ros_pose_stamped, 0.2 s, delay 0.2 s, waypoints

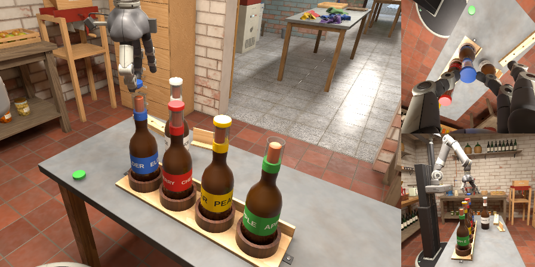R 437 -125 348, 2 1 -100, 81 58 2, 32, tips 0 -29 175, 30 95 176, 0 26 177, -30 100 174. Camera -15 -685 612, 68 51 -52, 61 -79 3
pose: {position: {x: 0.4369, y: -0.1253, z: 0.3484}, orientation: {x: 0.456, y: 0.890, z: 0.010, w: 0.004}}
gripper: {position: 0.0319}
thumb: {thumb_x: 0.0000, thumb_y: -0.0287, thumb_z: 0.1746}
index: {index_x: 0.0303, index_y: 0.0947, index_z: 0.1760}
middle: {middle_x: 0.0000, middle_y: 0.0265, middle_z: 0.1769}
ring: {ring_x: -0.0303, ring_y: 0.1001, ring_z: 0.1745}

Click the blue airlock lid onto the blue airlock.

pose: {position: {x: 0.4397, y: -0.1314, z: 0.3471}, orientation: {x: 0.456, y: 0.890, z: 0.007, w: 0.005}}
gripper: {position: 0.0182}
thumb: {thumb_x: 0.0000, thumb_y: 0.0035, thumb_z: 0.1608}
index: {index_x: 0.0303, index_y: 0.0948, index_z: 0.1759}
middle: {middle_x: 0.0000, middle_y: -0.0191, middle_z: 0.1532}
ring: {ring_x: -0.0303, ring_y: 0.0995, ring_z: 0.1751}
